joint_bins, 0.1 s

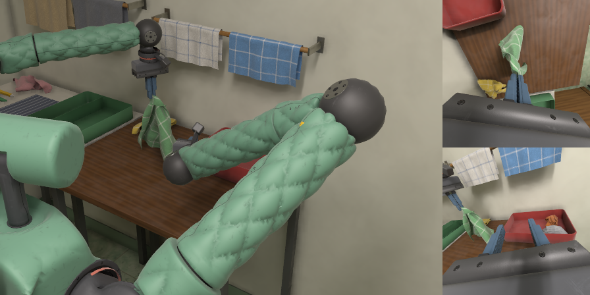R joints 132 25 -126 135 -164 73 -56, 688 35 222, 95 30 -12, 30 -95 0, 50. L joints 123 49 -112 90 110 -94 -78, 825 355 236, 1 1 -100, -90 43 0, 2. Torso joints 456. Camera -357 -710 903, 73 48 -48, 56 -83 2

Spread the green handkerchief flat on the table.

128 128 128 128 128 128 128 116 131 128 130 130 131 123 138 7 128
